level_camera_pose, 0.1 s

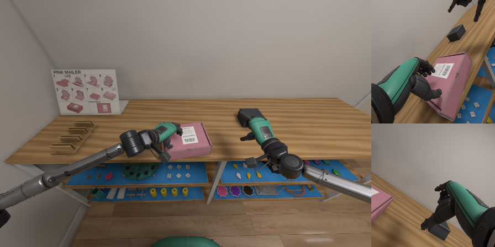R 240 363 389, -15 62 77, -11 -79 61, 71, tips 15 -12 123, 15 105 124, 6 44 74, -10 40 66, -22 39 59. L -46 423 363, 22 92 33, -53 39 -75, 52, tips 15 -13 124, 21 -80 126, 4 -81 126, -12 -81 121, -28 -83 110. Base. Head 0 37. Camera 547, 0 67 74, 100 0 0
R560591347485562577489421561071t500500500i500500500m500500500r500500500l500500500 L488606341522592533447539425052t500500500i500500500m500500500r500500500l500500500 B500500500 E500500

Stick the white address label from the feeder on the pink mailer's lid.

Ri500501500l500501500 L488609335528586542451551429052
